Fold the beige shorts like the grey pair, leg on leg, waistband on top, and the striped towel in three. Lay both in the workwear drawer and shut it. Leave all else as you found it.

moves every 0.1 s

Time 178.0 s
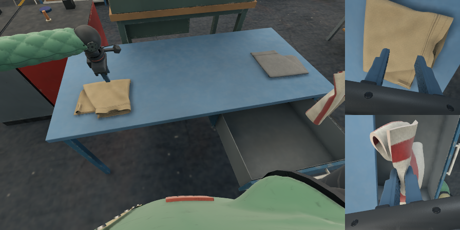C555 R685612380501600499549499413009e694546253 L422633398495598521520522404041e331560304 E488555

R526510476501509500500e500503484
R524511475501509500500e499498485
R521513475500508500500e500497486
R518511476500508500500e499498486
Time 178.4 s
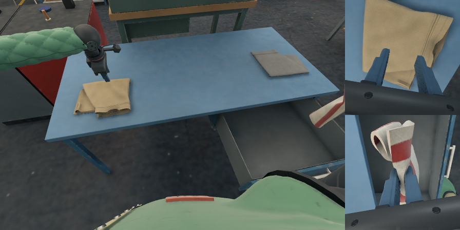C555 R696617370501600499538499408009e693545244 L422632398495598521520521404041e330560304 E488555

R518512475501507500500e499496486
R517519472500506500500e499502487
R516518473500505500500
R515523472500505500500
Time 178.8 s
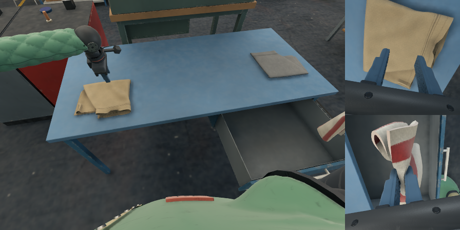C555 R704626360501600500531500405009e693546235 L422633399495598521520522404041e331560304 E488555

R514526471500505500500
R512527473500505500500
R511529475500505500500
R509531477500505500500e500504498
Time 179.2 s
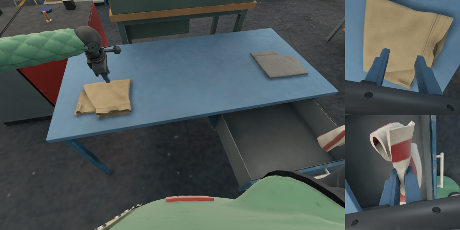C555 R709638349500600500525499403009e692544229 L422634399495598521520522404041e331560304 E488555

R507531480500505500500
R505532483
R503533486500502500500
R501533488e501506509
